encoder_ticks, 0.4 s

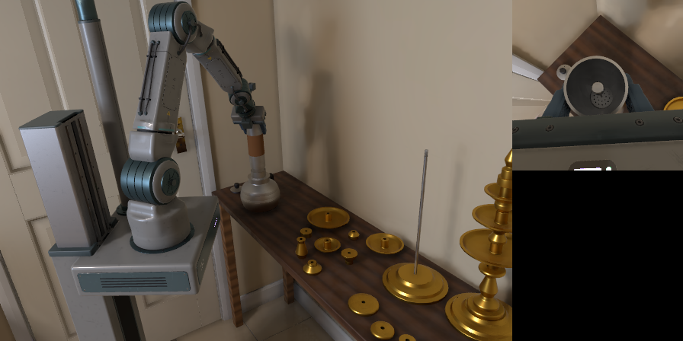R joints -68 22 -2 116 60 10 111, 264 539 310, 12 61 -78, 98 -19 0, 59. Torso joints 567. Base. Camera 416 -881 776, -10 91 -40, 99 8 -8
1277,2295,2026,3363,2728,2162,3307,59,567,0,0,2048

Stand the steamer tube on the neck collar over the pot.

1321,2306,2078,3369,2765,2139,3259,42,567,0,0,2048
